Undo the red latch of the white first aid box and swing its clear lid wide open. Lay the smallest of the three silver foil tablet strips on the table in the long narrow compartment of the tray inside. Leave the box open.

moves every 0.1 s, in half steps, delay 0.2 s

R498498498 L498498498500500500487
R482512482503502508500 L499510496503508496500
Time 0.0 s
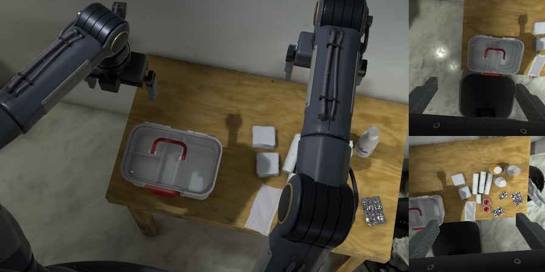C569 R548780385500600500597500476110e533723307 L454787385501600500597499477110e406716324

R459534458507506521500 L499528494507520491473
R443548440512510530500 L497540492510530487500
R438550437512510532500 L497544494510532485471
R438550437512510532500 L497544494510532485500
R439548440512510532500 L497542494510532485486
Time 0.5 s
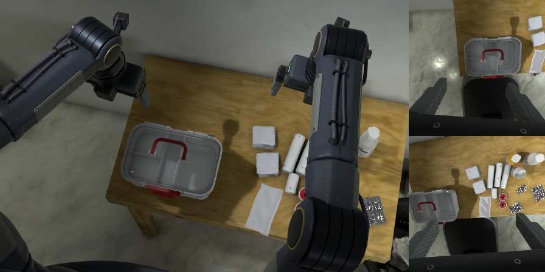C569 R538790374481598508594520472110e537718293 L454795384509599505591493459071e401715322

R438550437512510534500 L497544492510532485500
R441548440510510532500 L499542490510530487487
R441548442512510532500 L499544490510532487500
R441548446512508532500 L499544490510532485486
R442550452512508534500 L502546486510532485500
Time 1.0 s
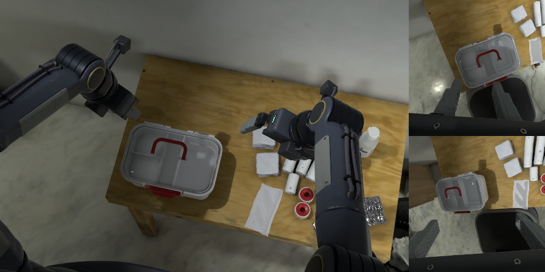C569 R521803359455587521580549467110e540715278 L454807382524597509574488433044e396716321

R443548458512510534500 L504546486510530485495
R443550460512510534500 L506550485508532485500
R444552464512510532500 L506548483508532485495
R441558470512510532500 L508550483510532485500
R439562476512512530500 L509550481510532485495
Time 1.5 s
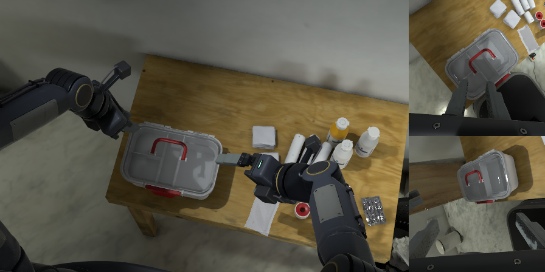C569 R506817348434567534558574468110e545717279 L455820378539592507549486414020e391719326

R438566484512512530500 L511552479510532485500
R439566490512512532500e576600609 L513552479510532485495
R440566498514512532500e573628617 L513552478510532487500
R441568504514514530500 L513552478510532485497
R444570509514514528500 L513552478510530485500
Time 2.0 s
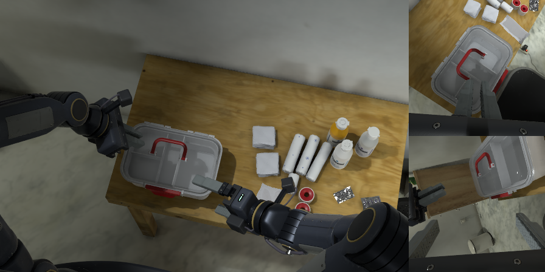C569 R489835344422541548530591472110e563739304 L458834374552585502520490403010e385729337

R444568511514514530500 L513552478510530485495
R444568509512512530500 L513552476510532485500
R449562505510510528500 L511554475510532485500
R471536502506506515500 L508538483508522489500
R490512499 L505516491505510495500
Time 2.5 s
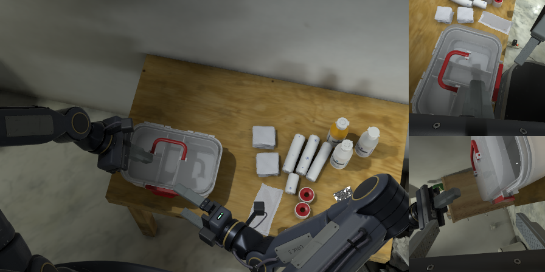C569 R475853347422513561502598481110e570787324 L461849367562578492490498401000e375747350

hold
R500498498500500500500
L498500500
hold
hold
L498498498
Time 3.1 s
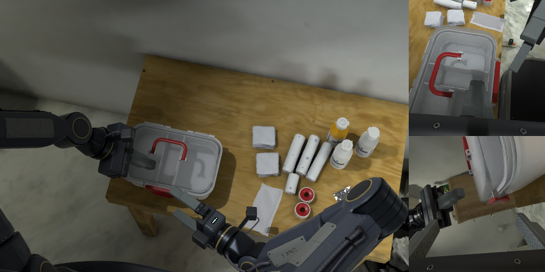C569 R474855347422511562499598482110e570791324 L462851367564576491486500401000e373750352

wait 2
R496500499 L502502500
R485504510502500502500 L514520502
R471510524501498504500 L526536503500498500500
R464512532501498504500 L522536501
R464512532501500504500 L508526499
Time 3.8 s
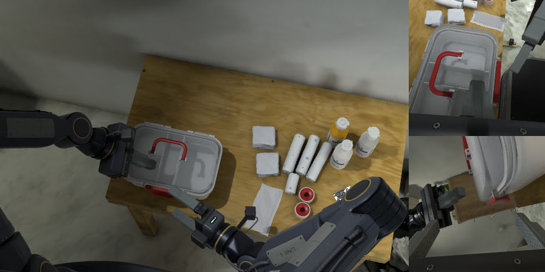C569 R471856348422510562498598482110e568793326 L464854367564576491486500401000e376754355

R480506528502500502500 L500512498
R497498526
R504490515
R502484500
R498482488 L498504498500500502500
